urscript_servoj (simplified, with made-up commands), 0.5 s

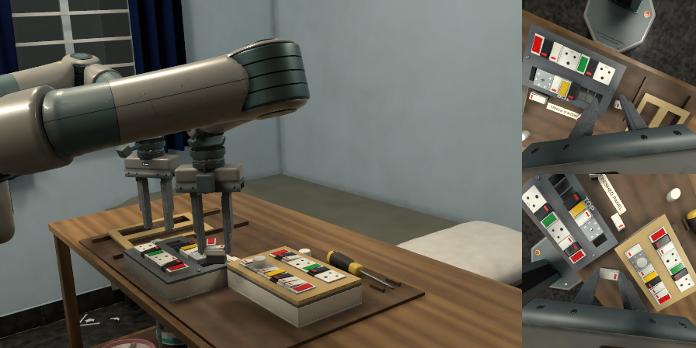R joints 103 39 -111 126 -89 74 38, 483 -168 122, 0 0 -100, 72 -69 0, 44. L joints 99 32 -109 123 -91 74 -60, 488 117 102, 0 -1 -100, -52 86 -1, 50. Torso joints 670. Base. Camera -80 -1215 544, 53 81 -23, 83 -56 -6
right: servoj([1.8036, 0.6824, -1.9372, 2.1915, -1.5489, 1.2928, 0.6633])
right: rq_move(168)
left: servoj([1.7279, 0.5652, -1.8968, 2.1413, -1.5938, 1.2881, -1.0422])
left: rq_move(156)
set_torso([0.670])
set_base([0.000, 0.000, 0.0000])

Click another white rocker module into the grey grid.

right: servoj([1.7649, 0.4852, -1.8917, 2.0558, -1.5271, 1.2934, -0.0093])
right: rq_move(186)
left: servoj([1.7198, 0.6639, -1.9410, 2.0999, -1.6107, 1.2726, -1.5970])
set_torso([0.669])
set_base([0.000, 0.000, -0.0001])
